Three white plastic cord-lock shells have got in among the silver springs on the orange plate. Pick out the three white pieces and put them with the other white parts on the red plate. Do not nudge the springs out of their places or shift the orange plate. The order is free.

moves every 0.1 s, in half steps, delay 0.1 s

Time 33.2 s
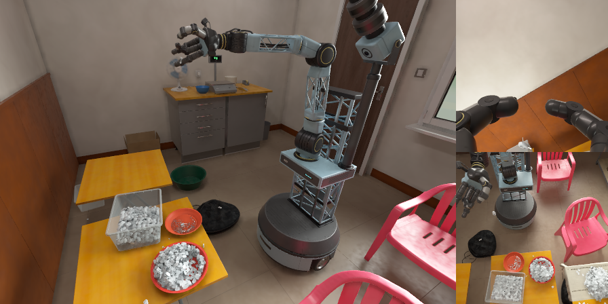C527 R450498495410500457465558574036t500469658i530625657m500528660r470625657e622510560

hold
hold
hold
hold
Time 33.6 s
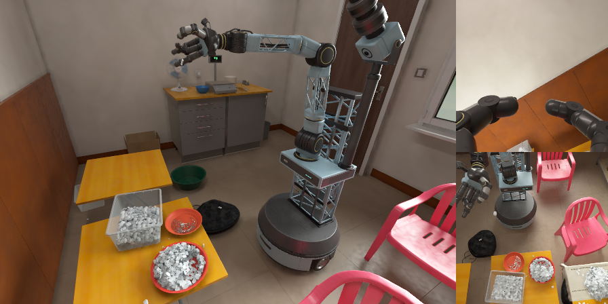C527 R450498495410500457465558574036t500469658i530625657m500528660r470625657e622510560

hold
hold
hold
hold
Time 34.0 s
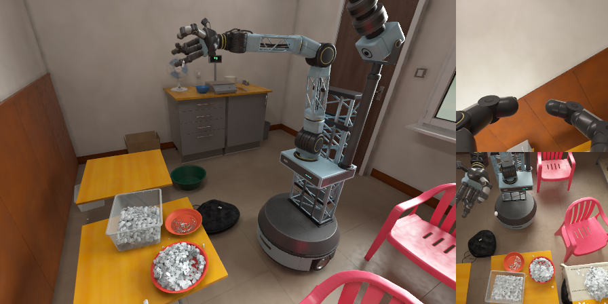C527 R450498495410500457465558574036t500469658i530625657m500528660r470625657e622510560

hold
R535500483
R565498467
R570494468
